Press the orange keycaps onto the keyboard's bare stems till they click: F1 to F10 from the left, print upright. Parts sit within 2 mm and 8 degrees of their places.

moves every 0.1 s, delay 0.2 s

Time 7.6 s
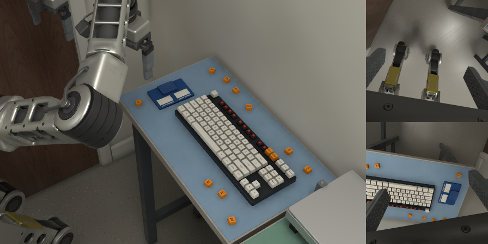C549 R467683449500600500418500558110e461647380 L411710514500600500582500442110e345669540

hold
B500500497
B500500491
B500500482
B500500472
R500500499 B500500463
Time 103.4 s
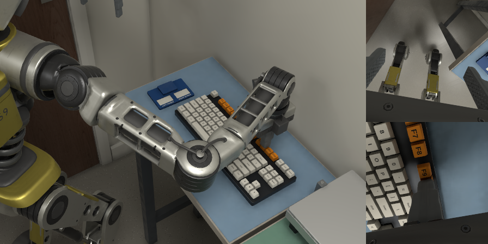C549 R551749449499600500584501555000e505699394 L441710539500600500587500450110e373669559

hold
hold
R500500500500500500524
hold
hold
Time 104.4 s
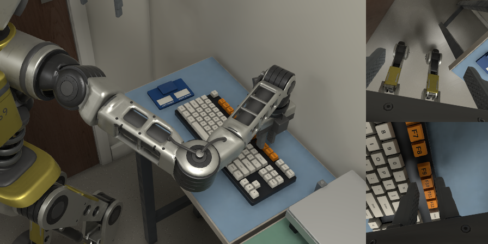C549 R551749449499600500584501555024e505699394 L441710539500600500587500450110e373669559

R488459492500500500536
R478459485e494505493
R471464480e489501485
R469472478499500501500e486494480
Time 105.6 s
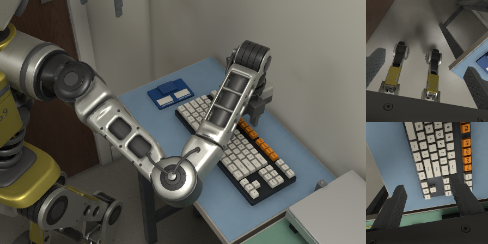C549 R532721436499600500584501555060e496696383 L441710539500600500587500450110e373669559

hold
hold
R500501500
hold
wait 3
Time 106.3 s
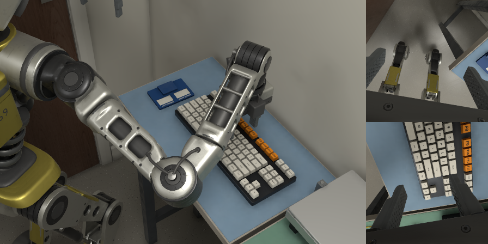C549 R532721436499600500584501555060e496696382 L441710539500600500587500450110e373669559

hold
hold
hold
hold
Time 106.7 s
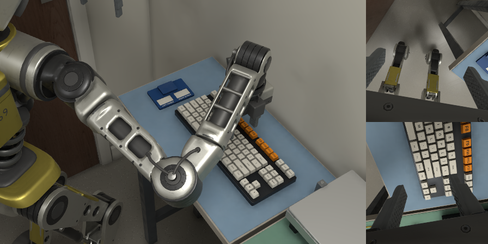C549 R532721436499600500584501555060e496696382 L441710539500600500587500450110e373669559

hold
hold
hold
hold
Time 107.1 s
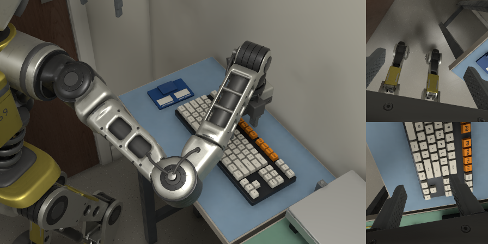C549 R532721436499600500584501555060e496696382 L441710539500600500587500450110e373669559

done
